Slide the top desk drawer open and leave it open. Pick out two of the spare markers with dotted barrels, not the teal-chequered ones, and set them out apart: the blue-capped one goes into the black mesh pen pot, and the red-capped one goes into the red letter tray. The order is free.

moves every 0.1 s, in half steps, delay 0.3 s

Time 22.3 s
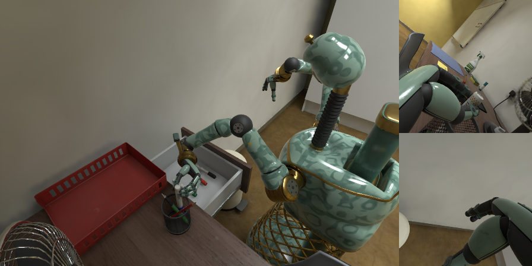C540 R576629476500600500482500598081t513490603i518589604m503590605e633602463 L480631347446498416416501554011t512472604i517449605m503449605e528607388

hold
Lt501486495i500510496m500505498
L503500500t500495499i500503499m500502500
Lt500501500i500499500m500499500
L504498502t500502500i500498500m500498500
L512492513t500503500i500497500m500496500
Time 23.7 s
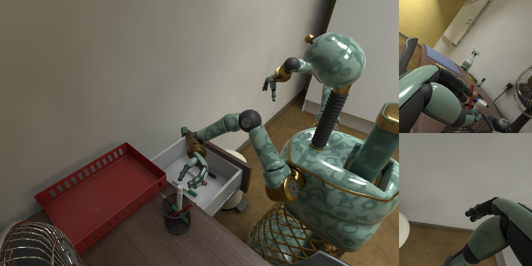C540 R576629476500600500482500598081t513490603i518589604m503590605e633602463 L485630357436509424425512565024t513479605i517443605m503443605e539602391

L507526537504522472500
L507528537506522471500
L504530537506524471500e499496493
L504530537506524471500e488496487
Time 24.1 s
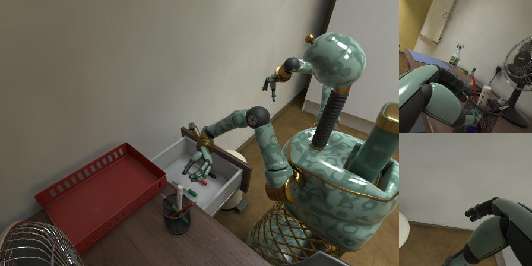C540 R576629476500600500482500598081t513490603i518589604m503590605e633602463 L487635366427526437441524577024t513479605i518443605m503442605e542599389

L504530537506524471500e488498490
L503530536506524471500
L501532537506522471500
L502532538504522472500
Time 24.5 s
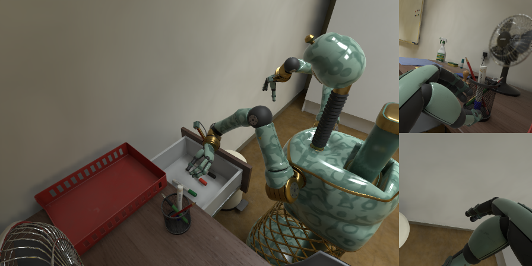C540 R576629476500600500482500598081t513490603i518589604m503590605e633603463 L488642376425545451463532587024t513479605i518443605m503442605e542598387

L502532538504524472500
L501534537506524471500
L500534535506524471500
L500534535506524471500
